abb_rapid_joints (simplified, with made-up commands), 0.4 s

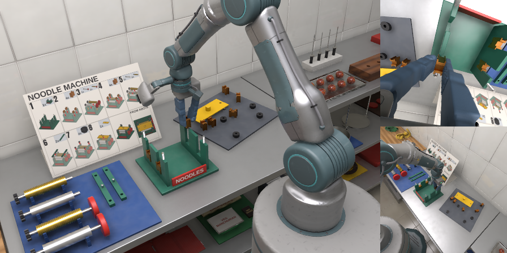R joints 4 30 105 0 45 8, 561 -37 144, 0 0 -100, 21 98 0, 17. Torso joints 233. Base. Camera -326 705 928, 62 -54 -57, -68 -73 -5
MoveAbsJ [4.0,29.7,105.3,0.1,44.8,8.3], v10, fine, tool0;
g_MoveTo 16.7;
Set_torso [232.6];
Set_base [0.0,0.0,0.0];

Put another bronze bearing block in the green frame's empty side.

MoveAbsJ [4.2,30.4,105.6,0.6,44.2,7.7], v30, fine, tool0;
g_MoveTo 0.0;
Set_base [-0.1,-0.2,0.0];
